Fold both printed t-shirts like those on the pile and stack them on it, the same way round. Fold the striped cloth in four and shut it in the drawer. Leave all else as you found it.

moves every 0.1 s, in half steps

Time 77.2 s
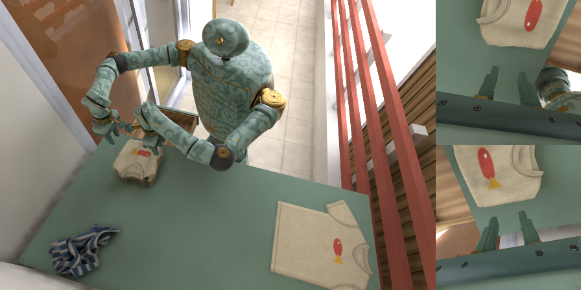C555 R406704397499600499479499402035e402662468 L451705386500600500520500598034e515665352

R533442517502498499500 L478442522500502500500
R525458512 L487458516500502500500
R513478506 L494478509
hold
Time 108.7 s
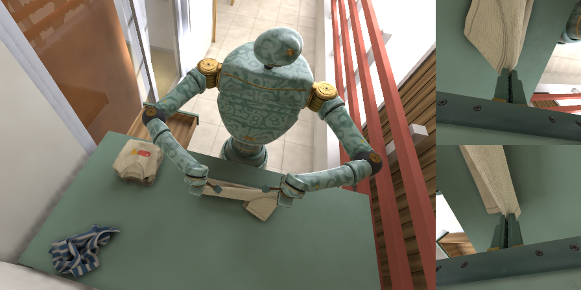C555 R498735358507597525475526407003e451674401 L580726344507597524525475593003e646670354

R510472534517500496500 L513456549518500495500
R509476528514500496500 L510464541514500496500
R507482522509500496500 L507474529511500498500
L505486516
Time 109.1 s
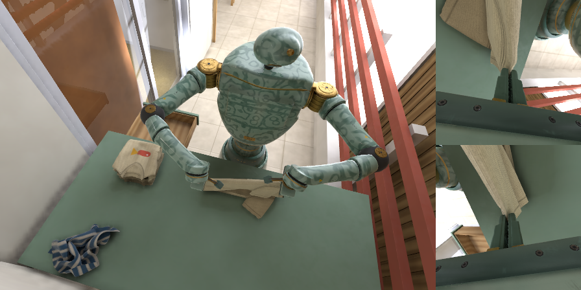C555 R500729364510593535476537410003e450670401 L583717354510593535524463590003e647665354

hold
hold
hold
hold
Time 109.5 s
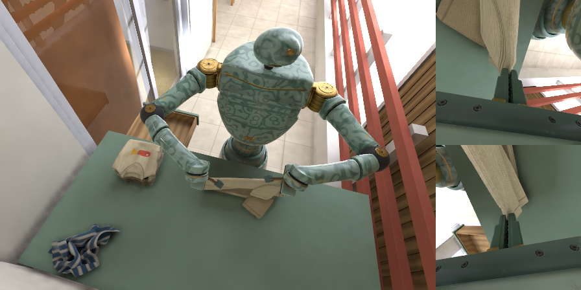C555 R500729365510593536476537410003e450670401 L583716355510593536524463590003e648664354

hold
R501498502
hold
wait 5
R499508498 L497508492
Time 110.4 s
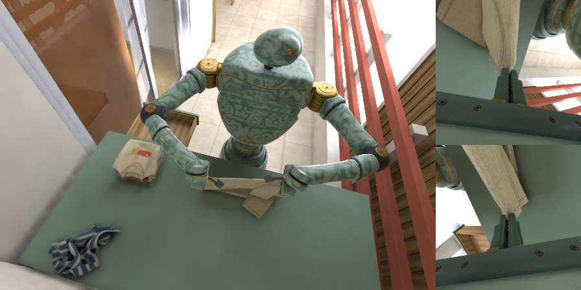C555 R501729365510593536476537410003e450670401 L583716355510593536524463590003e648664354

R497518495 L495516482
R495528489 L492524474
R495530484 L491530468
R495530482503500501500 L491532465500500500500
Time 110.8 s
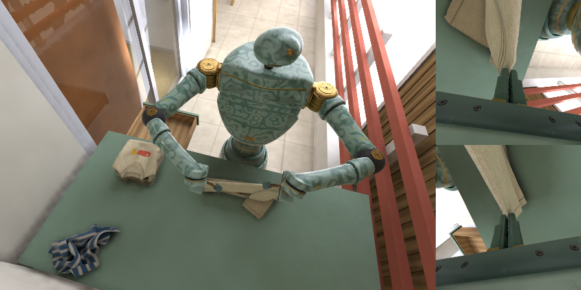C555 R500733363510593536476537410003e451674400 L582720350510593536524462589003e645668353

R495526482 L492532467502500499500
R495524482 L492532467
R493522483502500499500 L491532465502500499500e477530498
R492522481 L490532466
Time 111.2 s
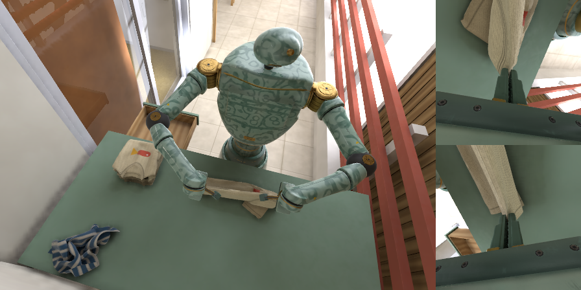C555 R498740358510592538476539411003e455677398 L580729341511592538524461589003e639673352

R494522480 L491532468
R493520478502500499500 L492532467502500499500
R493520478 L491532468
R492520477503500501500 L491534468502500499500
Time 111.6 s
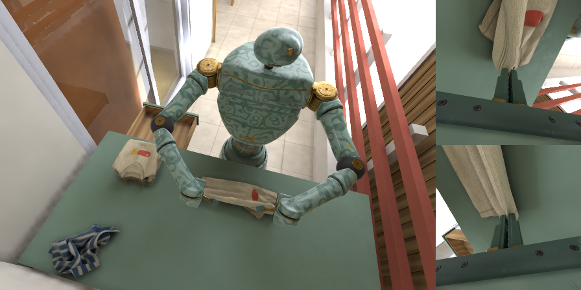C555 R497744354511591539477541412003e459680396 L578735335511591539523459588003e632678351

R492518474 L491534468
R490518471503500501500 L492536469503500501500
R489516469 L493536471
R489516469502500499500 L494538473502498499500
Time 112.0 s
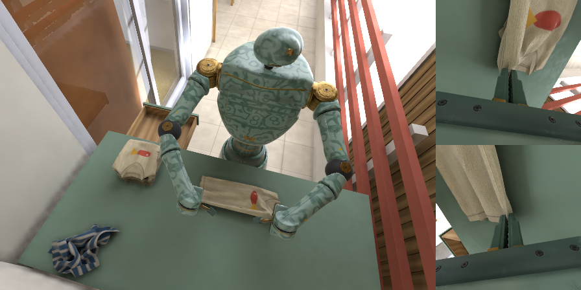C555 R495748348511590541476543413003e467683391 L576743328511590541523457587003e624682352

R490514471502500499500 L494536473
R492510477 L493530478502500499500
R495506484501500502500 L495520484
R497502492 L498510494
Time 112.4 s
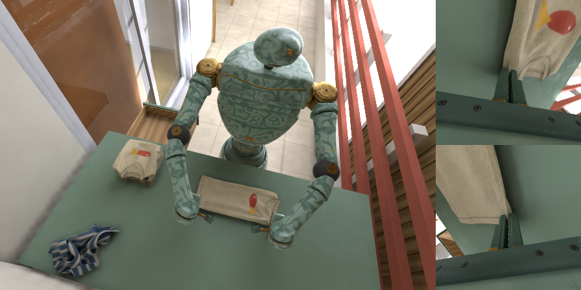C555 R493751342512590542477544413003e476684388 L574750322512590543523456587003e614686353

R499500498
hold
hold
R501498502500500500521 L500496500500500500521
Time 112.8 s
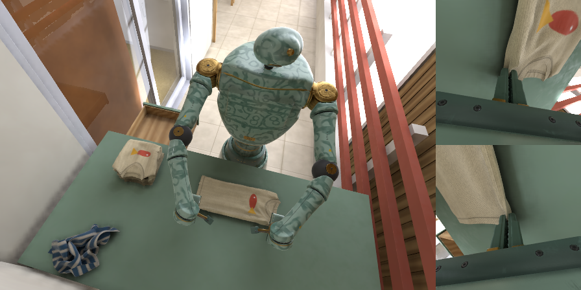C555 R493752341511590542477544413003e477684387 L574751322512590542523456587003e614686353

R501494502 L500494500
R500490500 L500490500
R499488498 L500488500
R499480498 L499480498
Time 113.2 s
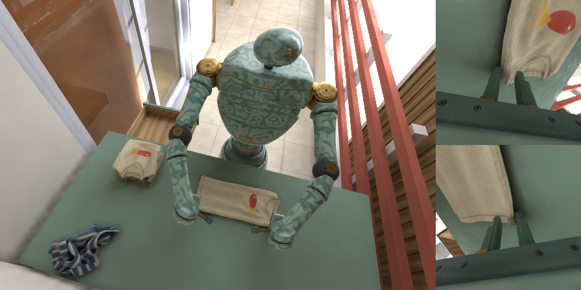C555 R492750341511590542477544413024e477683387 L574750322512590542523456587024e614685352

R501472497 L499472496
R498458497 L498456494
R499448496 L499450496
R499462498 L499464498
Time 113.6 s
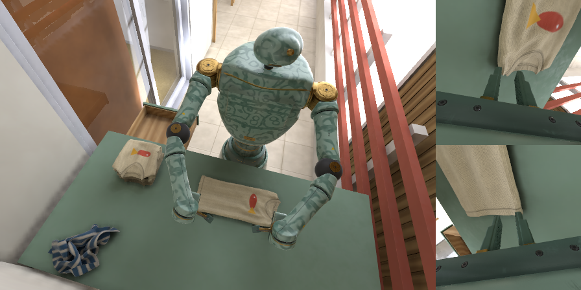C555 R492742340511590542477544413024e475679387 L574741320512590542522456587024e615681351

hold
hold
hold
R504492499493494500522 L499492506494494502522
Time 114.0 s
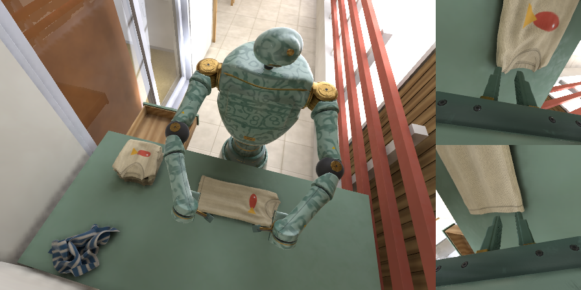C555 R492740340511590543477544413024e475678387 L574740320512590542522456587024e615680351

R506486498486488500500 L498484511487488502500
R509478496479482502500 L499478517478482500500
R513474494477478501500 L497476521476478499500
R513472494474476500500 L497476521475476502500
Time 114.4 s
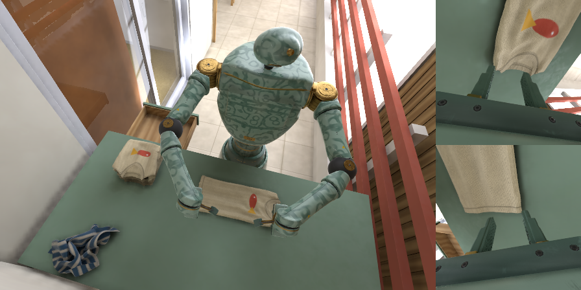C555 R494737339507594533486533407046e467676390 L573736323508594532513467593046e627677351

R513474494474476500500 L497476521475476502500
R516474495474476500500 L494474523475476502500
R519476492474476500500 L492476524475476502500
R522478493474474500500 L489480524475476502500
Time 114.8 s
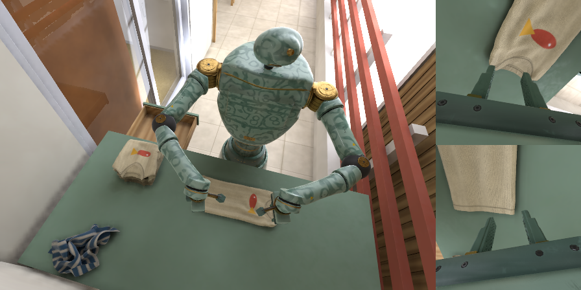C555 R497731337501599512506512401046e461675393 L572731328502599512494488599046e637674352

R526480492477474501500 L488482525477474501500
R527484494486472500500 L484484527484470501500
R528488496496468498500 L482486531492468503500
R531492496501466497500 L479488533497466502500
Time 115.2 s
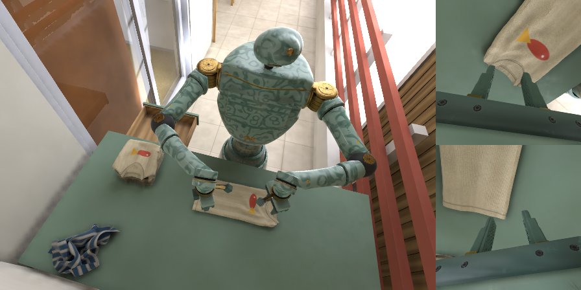C555 R503727336501600501527501404046e461676394 L569727334499600499472501596046e640671352

R534492497503466498500 L475492535498466501500
R537492497503464498500 L471494536499466503500
R539494498502464496500 L471494536499464503500
R539496498501466497500 L469496537498464504500
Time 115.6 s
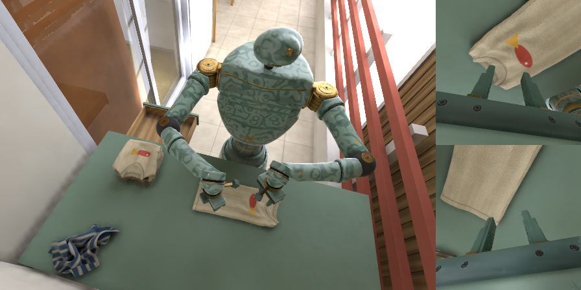C555 R511726335503600503552501415046e466677390 L563726341498600497448502585046e636667351

R538496496502466499500 L469496537497464502500
R540496495502464499500 L469496537497464502500
R540496495503464498500 L469496537498466504500
R541496497502466496500 L469496537498466504500
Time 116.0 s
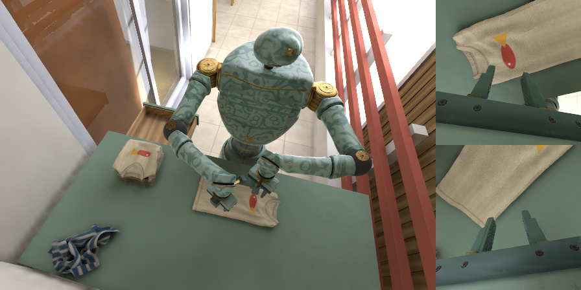C555 R520726334503600506573502432046e474677387 L556726349497600494427502568046e630664350

R541496497501466497500 L470496539499464503500
R539496498502466499500 L469496537499464503500
R539496498502464499500 L469496537497466502500
R540496495501464497500 L469496537497466502500
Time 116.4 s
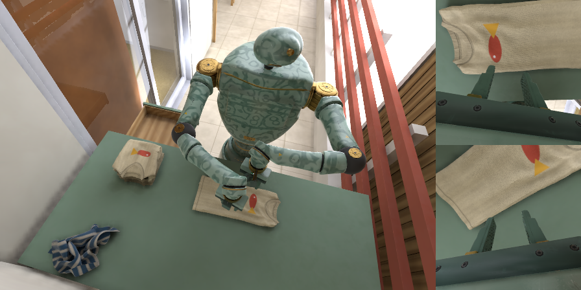C555 R528725333503600508588501453046e482678384 L550725357498600492412502547046e621660349

R538496496502466496500 L471496536498466504500
R532498498502472499500 L477496530499472503500
R523498499502480499500 L484498523499480503500
R512498499 L492498513498490501500
